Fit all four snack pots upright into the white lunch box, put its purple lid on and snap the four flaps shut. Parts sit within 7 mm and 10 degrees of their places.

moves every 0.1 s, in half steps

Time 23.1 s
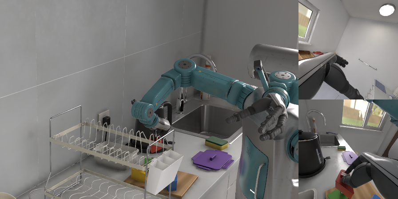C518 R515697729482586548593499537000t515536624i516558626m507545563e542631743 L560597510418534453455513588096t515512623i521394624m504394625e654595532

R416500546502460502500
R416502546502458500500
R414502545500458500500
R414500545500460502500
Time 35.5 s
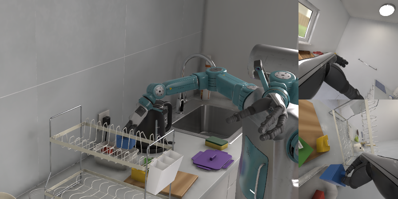C518 R484698732449584517467500406001t515534624i516556626m506545563e579645774 L560597510418534453455513588096t515512623i521394624m504394625e654596532

R477534517500524500500
R489526508500512500500
R495508503
R500500500
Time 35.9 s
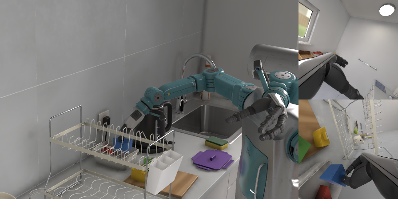C518 R481702735451584523457499410001t515534624i516556626m506545563e577645773 L560597510419534453455513588096t515512623i521394624m504394625e654596532

hold
hold
hold
hold
R500500500502502500500
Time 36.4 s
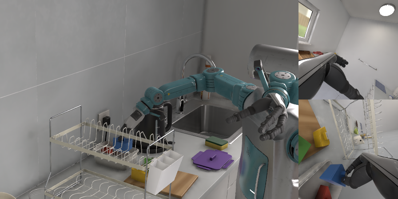C518 R481702735451584523457500410001t515534624i516556626m506545563e577645773 L560597510418534453455513588096t515512623i521394624m504394625e654596532

hold
R500500500500500500500
Re504512501 Le498500500
hold
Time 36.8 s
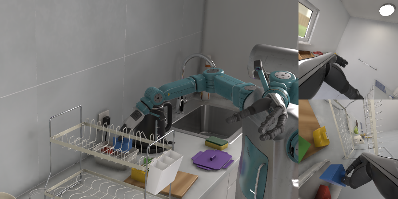C518 R481703735451584524456500410001t515534624i516556626m506545563e577646773 L560597510419534453454513588096t515512623i521394624m504394625e654596532

hold
Re502512500 Le498500500
hold
Re502514498
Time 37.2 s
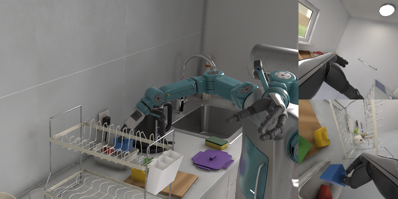C518 R481702735451584524456500410001t515534624i516556626m506545563e577648773 L560597510419534453454513588096t515512623i521394624m504394625e654596532

hold
Re500514498
Re506516501
Re502522498
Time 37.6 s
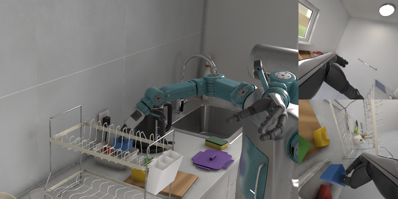C518 R481703735451584524456500410001t515534624i516556626m506545563e578651773 L560597510419534453455513588096t515512623i521394624m504394625e654596532

hold
Re504522499
Re505532497
Re505538495
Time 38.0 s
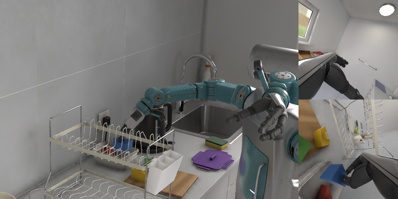C518 R481702735451584524457500410001t515534624i516556626m506545563e579656772 L560597510418534453455513588096t515512623i521394624m504394625e654596532

Re502546490
Re502556486
Re501564480
Re498570473
